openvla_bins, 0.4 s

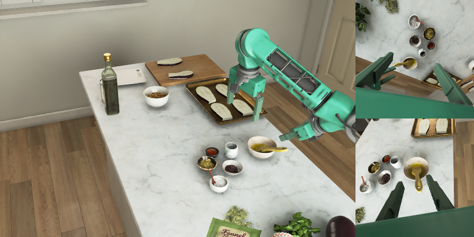R 401 61 1403, -50 28 82, 74 -36 57, 54. L 214 -34 1254, 0 76 65, -63 -51 59, 104. Base. Camera 960, 2 -84 -55

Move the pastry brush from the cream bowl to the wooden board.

121 157 156 128 128 128 132 128 128 128 128 128 128 255 128 128 128
